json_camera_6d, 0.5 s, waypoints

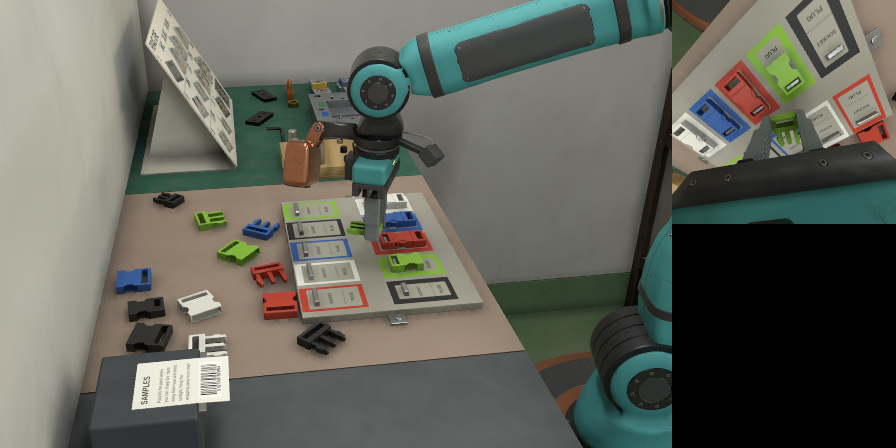R 59 3 1166, 0 88 47, -27 45 -85, 33. Camera 614, -1 -88 -47
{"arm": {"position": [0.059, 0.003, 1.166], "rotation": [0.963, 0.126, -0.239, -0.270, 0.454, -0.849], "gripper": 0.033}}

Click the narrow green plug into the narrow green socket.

{"arm": {"position": [0.178, 0.021, 1.156], "rotation": [0.992, -0.064, 0.110, 0.127, 0.464, -0.877], "gripper": 0.018}}
